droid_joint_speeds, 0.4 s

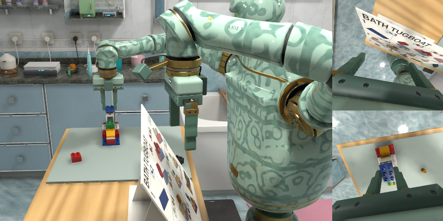R joints 110 64 -103 91 -119 106 -93, 500 -412 124, 0 -1 -100, -100 8 0, 31. L joints 158 54 -127 108 164 -117 84, 405 295 314, -1 1 -100, 0 -100 -1, 110. Torso joints 315. Base. Camera 591 967 619, -21 -91 -35, -98 22 0

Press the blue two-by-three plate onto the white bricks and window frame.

[-0.04, 0.00, 0.00, -0.01, 0.00, -0.04, 0.02, 0.82, 0.00, 0.00, 0.00, 0.00, 0.00, 0.00, 0.00, 0.00, 0.000, 0.000, 0.000, 0.000]
